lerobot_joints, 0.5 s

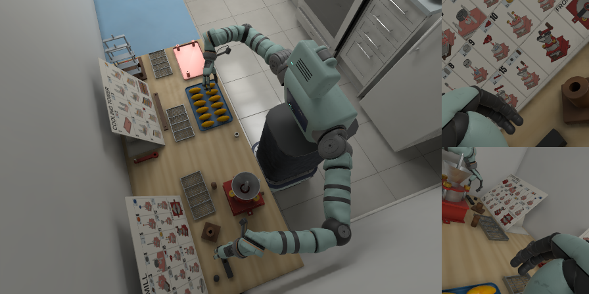R joints 21 79 20 119 137 -80 23, 439 -273 181, -5 42 -91, 75 62 24, 59, tips 12 3 105, 18 74 105, 3 74 105. L joints 66 80 -40 84 95 -74 44, 639 422 93, 0 0 -100, -100 -3 0, 38, tips 13 -15 104, 18 -65 105, 3 -65 105. Torso joints 147. Base. Camera 618 393 1047, -11 -37 -92, -94 35 -3
{"right_j1.pos": 20.8, "right_j2.pos": 78.7, "right_j3.pos": 20.3, "right_j4.pos": 119.2, "right_j5.pos": 137.2, "right_j6.pos": -80.1, "right_j7.pos": 22.9, "right_grip.pos": 73, "right_thumb_x.pos": 12.2, "right_thumb_y.pos": 3.3, "right_thumb_z.pos": 104.6, "right_index_x.pos": 17.8, "right_index_y.pos": 74.5, "right_index_z.pos": 105.5, "right_middle_x.pos": 3.5, "right_middle_y.pos": 74.4, "right_middle_z.pos": 105.3, "left_j1.pos": 66.0, "left_j2.pos": 79.8, "left_j3.pos": -39.5, "left_j4.pos": 84.0, "left_j5.pos": 94.7, "left_j6.pos": -74.4, "left_j7.pos": 44.0, "left_grip.pos": 47, "left_thumb_x.pos": 13.0, "left_thumb_y.pos": -14.6, "left_thumb_z.pos": 104.3, "left_index_x.pos": 18.0, "left_index_y.pos": -64.8, "left_index_z.pos": 105.2, "left_middle_x.pos": 3.1, "left_middle_y.pos": -65.0, "left_middle_z.pos": 105.2, "t1.pos": 147.4, "forward.pos": 0.0, "left.pos": 0.0, "turn_left.pos": 0.0}

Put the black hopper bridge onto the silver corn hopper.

{"right_j1.pos": 20.8, "right_j2.pos": 78.8, "right_j3.pos": 20.3, "right_j4.pos": 119.2, "right_j5.pos": 137.2, "right_j6.pos": -80.1, "right_j7.pos": 22.9, "right_grip.pos": 73, "right_thumb_x.pos": 12.3, "right_thumb_y.pos": 3.1, "right_thumb_z.pos": 104.6, "right_index_x.pos": 17.8, "right_index_y.pos": 75.0, "right_index_z.pos": 105.5, "right_middle_x.pos": 3.5, "right_middle_y.pos": 74.6, "right_middle_z.pos": 105.3, "left_j1.pos": 62.1, "left_j2.pos": 80.1, "left_j3.pos": -38.2, "left_j4.pos": 78.7, "left_j5.pos": 95.5, "left_j6.pos": -69.6, "left_j7.pos": 35.6, "left_grip.pos": 47, "left_thumb_x.pos": 13.1, "left_thumb_y.pos": -14.3, "left_thumb_z.pos": 104.3, "left_index_x.pos": 18.0, "left_index_y.pos": -64.9, "left_index_z.pos": 105.2, "left_middle_x.pos": 3.1, "left_middle_y.pos": -65.0, "left_middle_z.pos": 105.2, "t1.pos": 147.4, "forward.pos": 0.0, "left.pos": 0.0, "turn_left.pos": 0.0}
